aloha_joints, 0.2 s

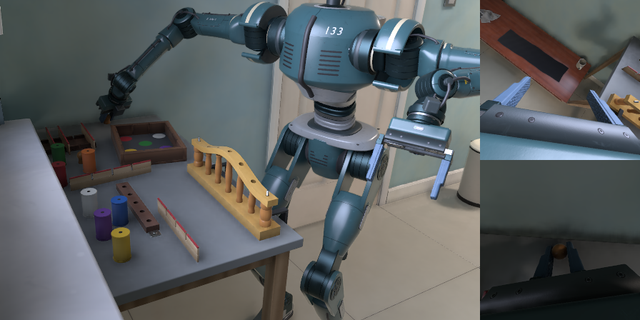R joints 77 93 -116 84 47 -58 -67, 269 -737 22, -5 -64 -77, -100 7 0, 25. L joints 71 100 -74 135 60 -58 -129, 404 391 205, 63 6 -78, 9 -100 -1, 110. Torso joints 358. Base. Camera 1214 629 586, -72 -56 -41, -63 77 5
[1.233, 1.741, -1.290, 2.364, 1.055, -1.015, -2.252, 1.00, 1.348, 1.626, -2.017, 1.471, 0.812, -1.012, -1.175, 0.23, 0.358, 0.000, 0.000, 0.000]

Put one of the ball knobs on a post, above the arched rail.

[1.233, 1.742, -1.290, 2.364, 1.055, -1.014, -2.252, 1.00, 1.371, 1.669, -1.967, 1.517, 0.813, -1.069, -1.225, 0.00, 0.358, 0.000, 0.000, 0.000]
